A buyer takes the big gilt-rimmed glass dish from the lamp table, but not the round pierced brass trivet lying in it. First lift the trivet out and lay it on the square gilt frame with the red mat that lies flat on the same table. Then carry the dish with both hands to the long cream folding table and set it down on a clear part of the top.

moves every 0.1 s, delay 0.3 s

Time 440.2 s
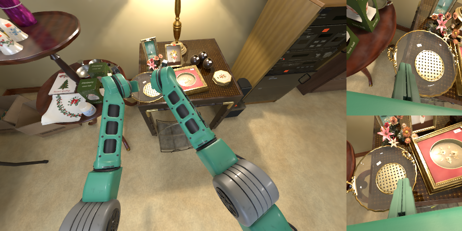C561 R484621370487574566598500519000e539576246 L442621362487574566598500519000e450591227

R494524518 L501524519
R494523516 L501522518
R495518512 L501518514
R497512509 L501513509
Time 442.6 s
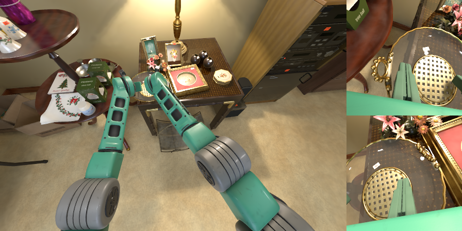C561 R474637382488574566598500519000e529575261 L441636375487575565598500519000e450585240

R504508501 L503509501
R498509501 L503510502
R496507501 L503507502
R496503500 L503503502
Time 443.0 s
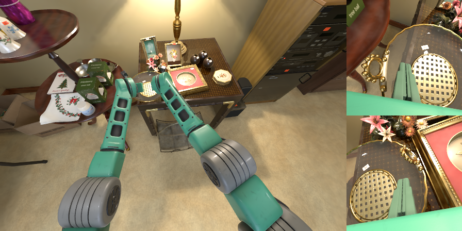C561 R481639383488574566598500519000e533578259 L442639376487575565598500519000e450585240

R497501500 L502501501
L501501500
hold
hold
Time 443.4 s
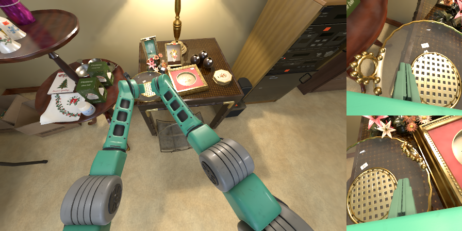C561 R480641384488574566598500519000e532578260 L444641377487575565598500519000e451586241

R499500499 L501500500
R498500499 L502500500
R497500499 L503500500
hold
L503500500
R497500498
R496494498 L504495500
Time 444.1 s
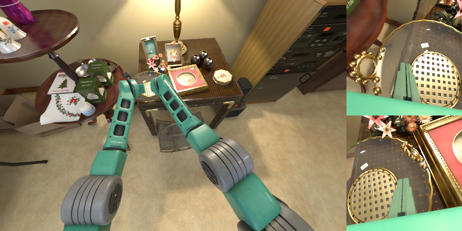C561 R480641384488574566598500518000e532578260 L444641377487575565598500519000e451586241

R496484499 L504484501
R497471500 L503471502
R497461500 L503461502
R497457500 L503457501
R497458499500499501500 L503456501
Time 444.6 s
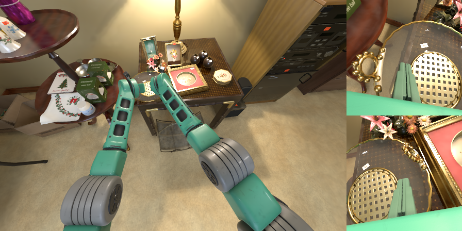C561 R480639384488574566598499518000e532577260 L444639376487575565598501519000e451585241

R497463499 L503462501
R497471499 L503471501
R497482499 L503482501
L503492500
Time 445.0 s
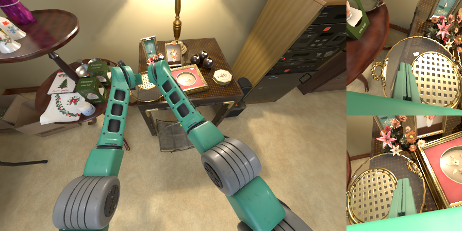C561 R480622384488574566598499519000e533573259 L444622377487575565598501519000e451580241

hold
L503499500
R497498499
hold
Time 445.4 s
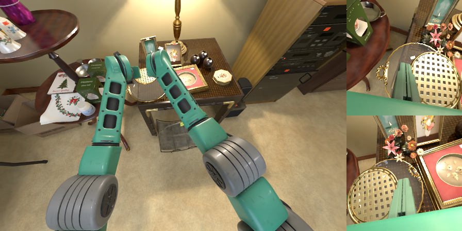C561 R480614384488574566598500519000e533570259 L444614377487575565598501519000e451577241

hold
B500499497
B500498494
B500497492
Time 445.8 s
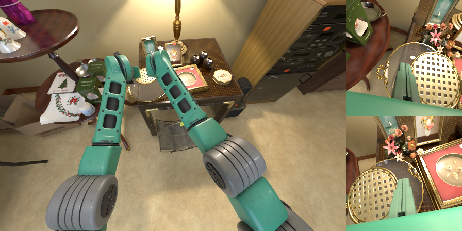C561 R480614384488574566598500519000e533570259 L444614377487575565598501519000e451577241

B499496490
B499495488
B500495486
B500495485
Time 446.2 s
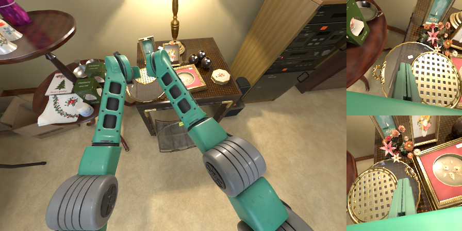C561 R480614383488574566598500519000e533570259 L444614377487575565598501519000e451577241

B500495484
B500494484
B500494484
B500494484
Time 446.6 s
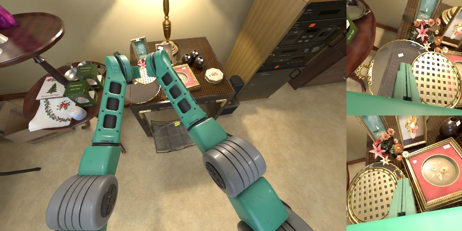C561 R480614383488574566598500519000e533570259 L444614377487575565598501519000e451577241

B500495485
B500495487
B500496489
B500497491
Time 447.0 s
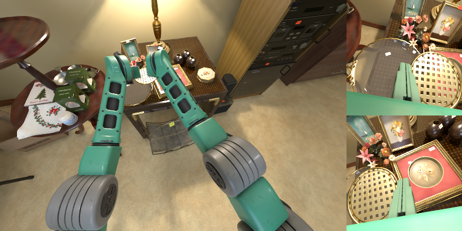C561 R480614383488574566598500519000e533570259 L444614377487575565598501519000e451577241

B500498493
hold
B500499497
B500496489
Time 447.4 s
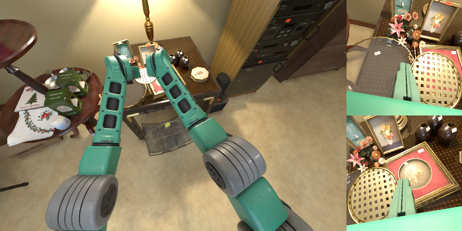C561 R480614384488574566598500519000e533570259 L444614377487575565598501519000e451577241

B501492480
B501492478
hold
hold
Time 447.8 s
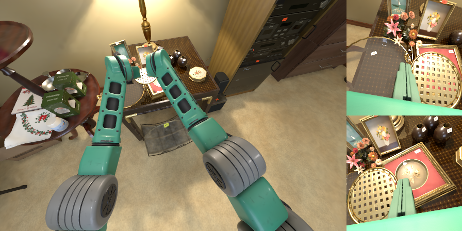C561 R479614383488574566598500519000e533570259 L443614377487575565598501519000e452577242

hold
hold
hold
hold
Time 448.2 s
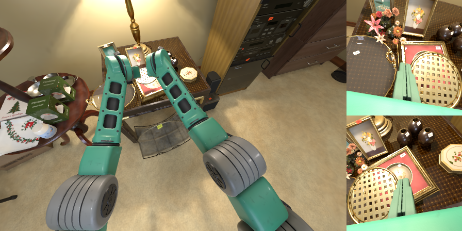C561 R480614384488574566598499519000e532570259 L444614377487575565598500519000e451577241

hold
hold
hold
hold
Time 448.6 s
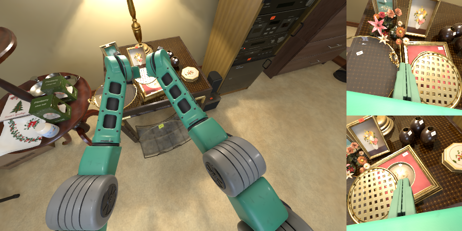C561 R480614384488574566598499519000e532570259 L444614377487575565598501519000e451577241

hold
R499501502502500501500 L505501504502501499500
R500503507504500501500 L506503509504501500500
R502507512506499502500 L509507513507500501500
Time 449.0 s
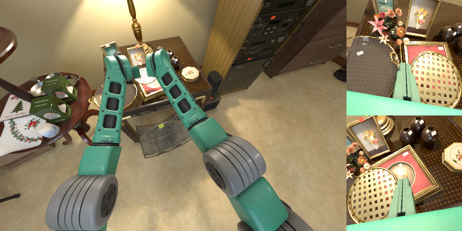C561 R480614383488574566598500519000e533570259 L444614377487575565598501519000e451577241

R505508516508499502500 L512508517509500501500
R507510517510500502500 L513510519510501501500
R508510519510500503500 L512509520511501501500
R507511518510500503500 L511509519510500501500
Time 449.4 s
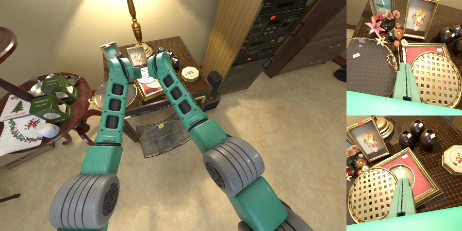C561 R481616387487570570598500519000e534572259 L445616380486571569598501519000e452579242

R508511519510500503500 L510510520510500501500
R508512518510499502500 L509511518510500501500
R507514516508499502500 L509515516508501502500
R505517510506500501500 L507517511506501501500
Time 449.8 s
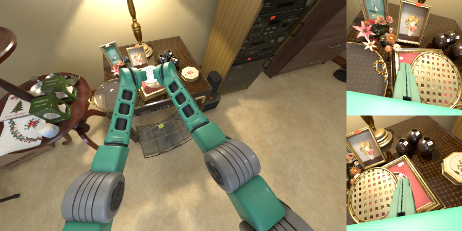C561 R484620393486562577598500518000e536578260 L448620387485562577598500518000e454583244

R501520505 L504519506504500500500
R498519501 L503519502
R497513500 L503514500
R497510500 L504508501
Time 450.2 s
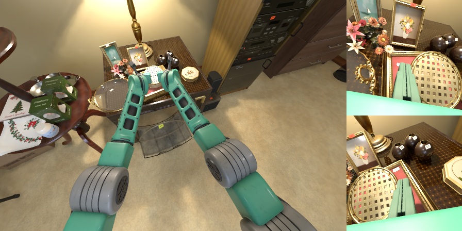C561 R488627401484551585598500519000e537583261 L452627394485551584598500518000e455584247

R497509500 L504508501
R497508499 L504506501
hold
hold
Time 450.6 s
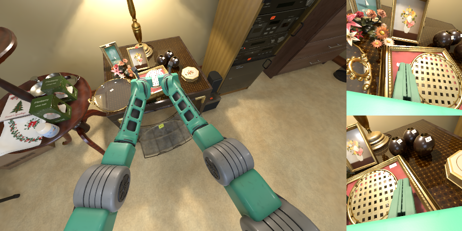C561 R488633401485550585598499518000e536584263 L452634394484550585598500519000e456585248

L503501500
hold
R498500499 L502501500
R501500499 L499501499
R502497500e503508497 L497497499
R503490500e504509497 L497490499
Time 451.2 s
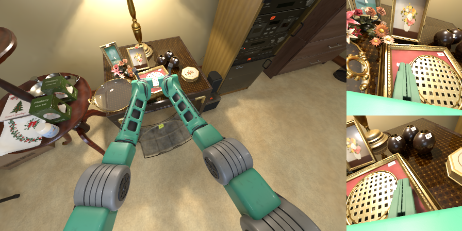C561 R488635401485550585598499518000e536584263 L452635395484550585598500519000e456585248

R505483498 L497481497
R506474495499500500500 L498474493499500500500
R509477484496500500500 L502477482496500500500
R513481470494500499500 L507480469493500499500
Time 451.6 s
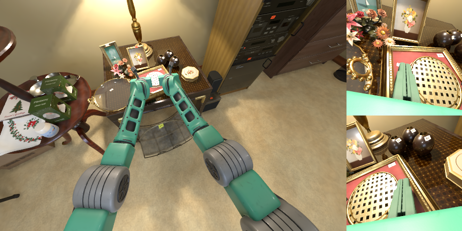C561 R489632401484550585598500519000e537587262 L451632394484550585598500518000e455586247

R516487460492500499500 L510487459492500498500
R517490457491499498500 L510490456491500498500
R514491464492499498500 L509491462492500499500
R510493475494500499500 L507491474494500499500
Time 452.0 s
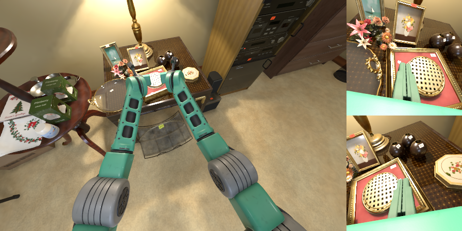C561 R492623394484554583598500519000e541591255 L452623387485554583598500518000e455589239

R506495486 L504496486
R503499495498500500500 L501498495498500500500
R501501499
hold
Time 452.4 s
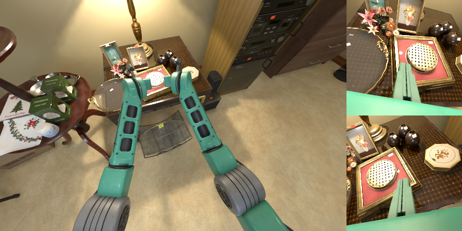C561 R498619378484563576598501520000e545596245 L456619370486564576598499518000e456594230

hold
B500504502
B498514506
B496529511
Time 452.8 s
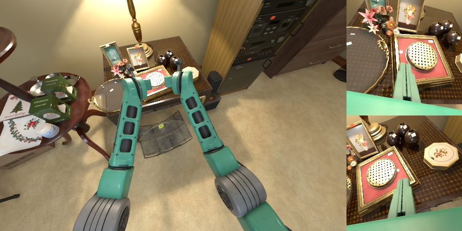C561 R499619377484564575598501520000e546596244 L456618369486564575598500518000e456594229

B495542517
B495552521
B495557522
L500500500 B496557522
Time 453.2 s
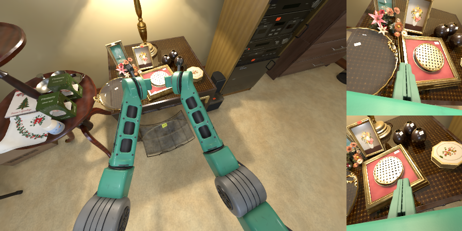C561 R500618378484564575598500520000e547596245 L457618370486564575598500518000e457594230

B497552521
R502500500 B497542517
B498530512
B499516507
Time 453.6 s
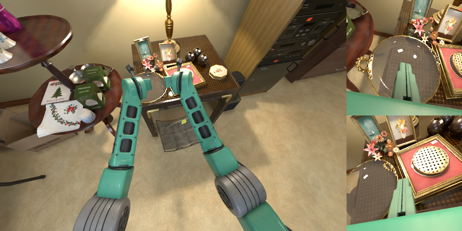C561 R499619377484564575598501520000e550596245 L456619369486564575598500518000e459594230

hold
hold
hold
hold
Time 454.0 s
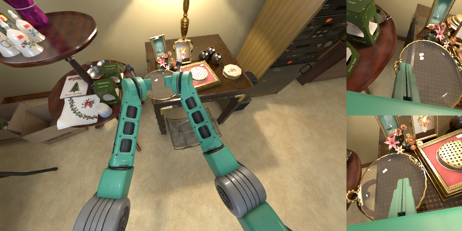C561 R498619377484564575598501520000e547596245 L456619369486564575598500518000e457594229

hold
hold
hold
hold
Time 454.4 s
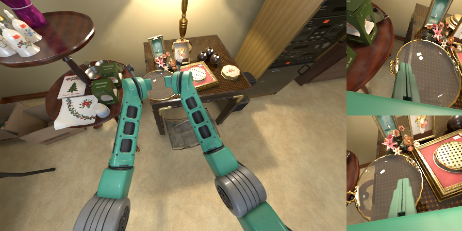C561 R499619377484564575598501520000e546596244 L456619369486564575598500518000e455594229

hold
hold
R499500505502498496540 L497500500502498497540
R500501510503495492540 L496501500504496493540
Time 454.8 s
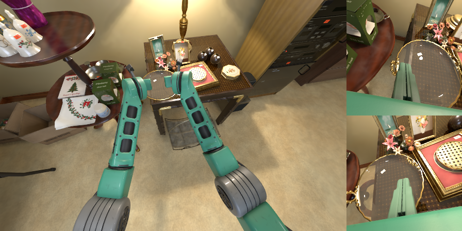C561 R499619377484564575598501520000e546596244 L456619369486564575598500518000e456594229

R499501515505492488540 L494502500505494490540
R499501518506491486540 L492501500506492488540
R498502519506490485540 L491501500507492486540
R498502520506490485536 L491502500507492486534
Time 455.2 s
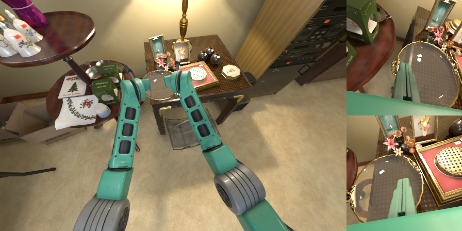C561 R499619380485563576597492525000e545595246 L455619369488563577597492522000e455595228

R498503519507490485500 L491503500507492487500
R499504519507490485500 L491504500507492487500
R499506519506490485500 L491506500507492487500
R498507518506491486500 L491507500507492488500
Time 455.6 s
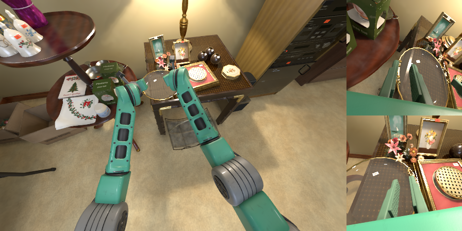C561 R498620389488559580588469537027e543592251 L451619369490557582590471532030e453599225

R498507514505493489500 L493507501506494490500
R499506509504495492500 L495506500504496493500
R500503505502497496500
L500501500501499499500
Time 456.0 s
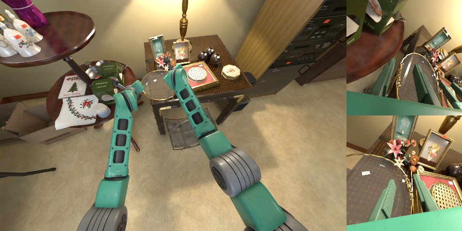C561 R497623397488554583573448544042e542589256 L447622369490550586579452538042e452604222

hold
hold
R503508505500500500460 L503508504499500500460
R506515510500500499460 L506515509499500500460
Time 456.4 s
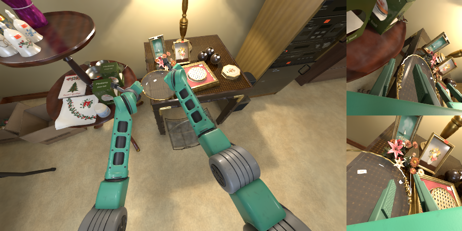C561 R497624399488553584568443545042e541588258 L447623369490548587575447538042e451605221

R508517512500500499460 L508517511500500500460
R507512511 L507513510
R505510506500500500465 L504510505500500500462
R502506502 L502505502
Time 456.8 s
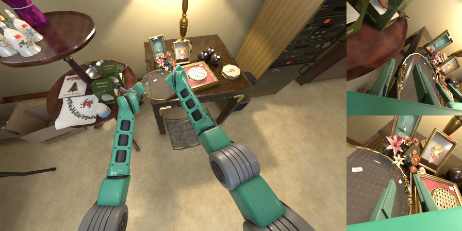C561 R499628401489553584568442546039e541587260 L448627372490549586575447539041e452605223

R500503501
L500501500
hold
hold
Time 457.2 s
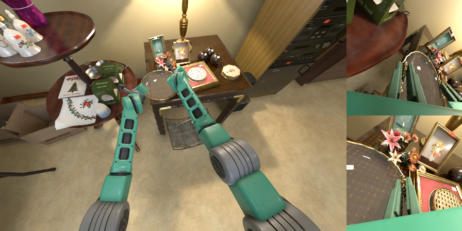C561 R501631404489553584568442546009e541585263 L450631374490549587575447539012e452605225

hold
hold
hold
R501500501 L500499502
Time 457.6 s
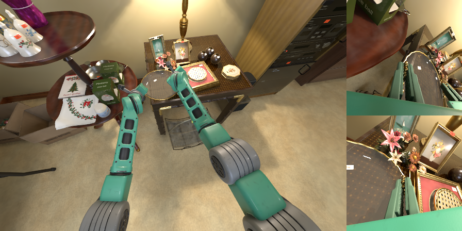C561 R501632404488553584568442546007e541585263 L450631374490549587576447539007e453605225

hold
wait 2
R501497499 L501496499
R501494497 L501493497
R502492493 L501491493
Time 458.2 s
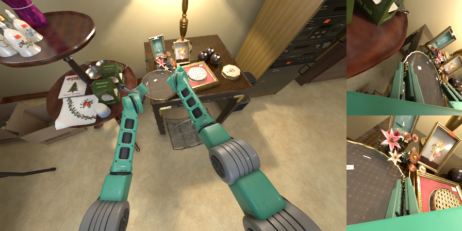C561 R501632404489553584568442545006e541585263 L450631374490549587576448539007e453604225

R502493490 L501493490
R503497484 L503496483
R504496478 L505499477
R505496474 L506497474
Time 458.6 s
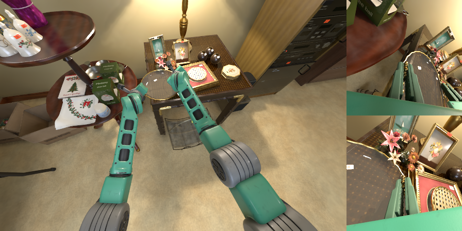C561 R501630401489553584568442546007e542587261 L450629372490549586576448539008e453605224

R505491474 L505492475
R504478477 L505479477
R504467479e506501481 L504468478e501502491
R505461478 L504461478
